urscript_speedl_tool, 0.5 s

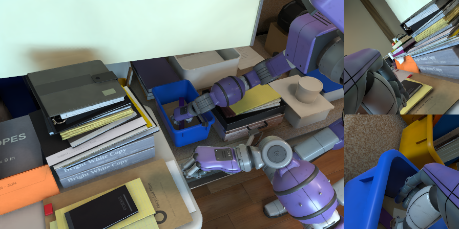R 51 997 929, 12 89 44, -99 11 4, 25, tips 15 27 124, 24 67 125, 6 67 125, -10 40 66. L 38 632 409, -58 82 -2, 82 58 3, 0, tips 21 -44 80, 18 -47 124, 6 -44 74, -10 -40 66. Camera 1471, 0 71 70, 100 0 0

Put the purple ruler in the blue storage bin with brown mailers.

speedl(in_tool([-0.027, -0.051, -0.202, 0.00, 0.00, 0.00]), a=5) # right
rq_move(189) # right
set_thumb([0.000, 0.000, 0.000]) # right
set_index([0.000, 0.000, 0.000]) # right
set_middle([0.000, 0.000, 0.000]) # right
set_ring([0.000, 0.000, 0.000]) # right
speedl(in_tool([0.000, 0.000, 0.000, 0.00, 0.00, 0.00]), a=5) # left
rq_move(255) # left
set_thumb([0.000, 0.000, 0.000]) # left
set_index([0.000, 0.000, 0.000]) # left
set_middle([0.000, 0.000, 0.000]) # left
set_ring([0.000, 0.000, 0.000]) # left
